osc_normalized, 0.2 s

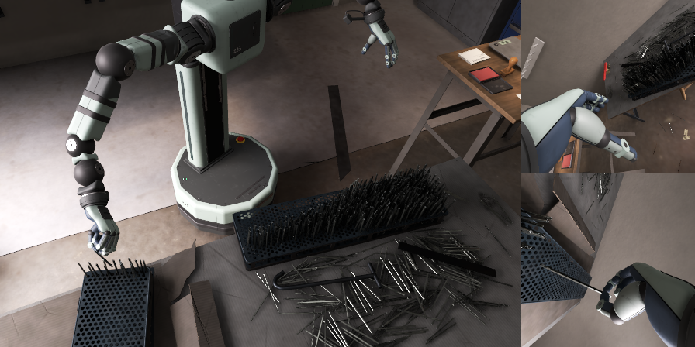R 385 -771 261, 26 -75 -61, 96 27 8, 0, tips 14 32 91, 16 44 92, 5 36 58, -8 35 51. L 504 220 409, 0 0 -100, -100 0 0, 81, tips 13 10 103, 18 -89 104, 3 -89 105, -11 -90 102. Base. Camera 986 -886 1161, -42 49 -76, 73 68 4

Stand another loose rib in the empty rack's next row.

[0.003, 0.010, -0.096, -0.014, -0.029, -0.002, 1.00, 0.000, 0.000, 0.000, 0.000, 0.000, 0.000, 0.000, 0.000, 0.000, 0.000, 0.000, 0.000, 0.000, 0.000, 0.000, 0.000, 0.000, 0.000, -1.00, 0.000, 0.000, 0.000, 0.000, 0.000, 0.000, 0.000, 0.000, 0.000, 0.000, 0.000, 0.000, 0.000, 0.000, 0.000]
